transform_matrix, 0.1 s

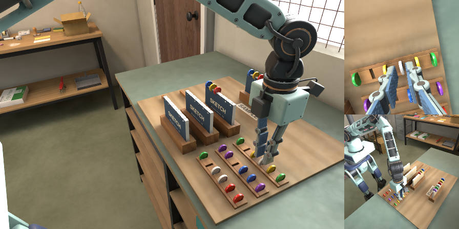R 605 -168 57, 0 0 -100, -20 -98 0, 17. Base. Camera 212 -377 457, 45 70 -56, 81 -58 -7
matrix: 0.980 -0.197 0.005 0.605 -0.197 -0.980 0.000 -0.168 0.005 -0.001 -1.000 0.057; gripper: 0.017
base: 0.000 0.000 0.000

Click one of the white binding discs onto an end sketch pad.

matrix: 0.980 -0.198 0.007 0.605 -0.198 -0.980 0.000 -0.167 0.007 -0.001 -1.000 0.045
